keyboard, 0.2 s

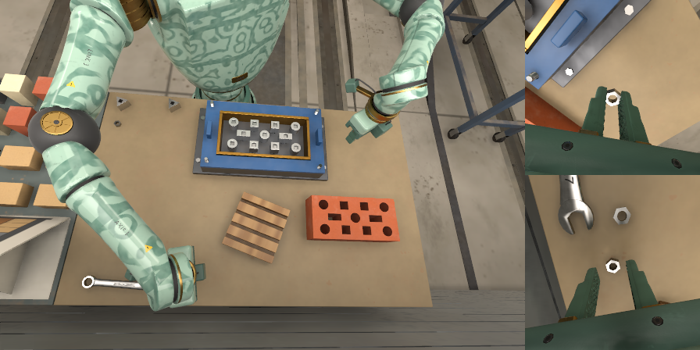R -108 656 -34, 0 100 1, -15 -1 99, 34. L 311 573 313, 0 100 -1, 84 0 54, 16. Base. Camera 691, 10 94 32, 99 -10 0

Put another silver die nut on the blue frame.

R> f14 L> x16
